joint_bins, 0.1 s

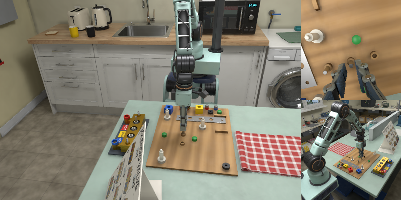R joints 6 39 12 102 -12 40 -81, 533 33 68, 1 0 -100, 100 7 1, 22. Torso joints 418. Base. Camera 1386 148 709, -82 -25 -51, -26 96 -5

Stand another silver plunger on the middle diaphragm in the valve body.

127 130 128 128 127 126 129 40 128 128 128 128
